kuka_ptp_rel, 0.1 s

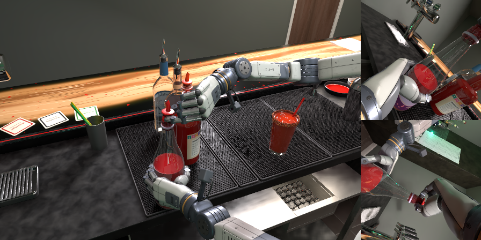R joints 61 19 -59 81 -88 30 68, 582 107 309, 85 46 -26, -47 88 1, 6, tips 17 32 124, 15 61 125, 7 45 63, -10 43 56, -22 41 51. L joints 35 38 -59 70 -140 -11 -86, 588 105 126, 38 -90 -23, -92 -39 -1, 77, tips 15 -2 124, 21 -94 125, 4 -93 126, -12 -95 122, -28 -93 108. Torso joints 867. Camera 332 622 682, 33 -76 -56, -92 -39 0

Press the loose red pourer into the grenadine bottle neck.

R: PTP_REL {A1 0.93, A2 0.02, A3 -0.90, A4 0.12, A5 -1.49, A6 0.32, A7 2.23}
R: GRIP(0.0)
L: GRIP(62.2)
